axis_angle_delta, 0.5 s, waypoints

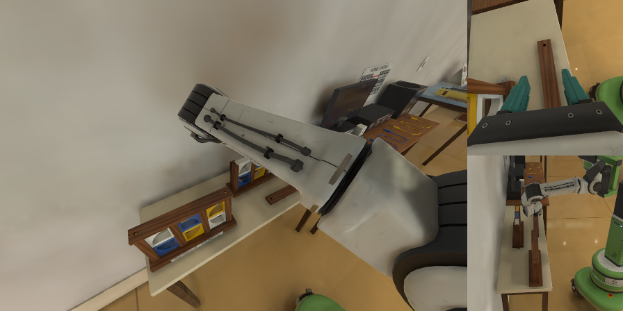R 469 -448 109, -35 -59 -73, -86 51 0, 58. Base. Head -60 41. Camera 485 122 642, 38 -65 -66, -86 -50 0

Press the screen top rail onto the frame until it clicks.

position: 0.0 0.1 -0.5; rotation: 0.55 0.32 -0.77 0.4
base: 0.0 0.0 0.0
head: 0.1 0.0
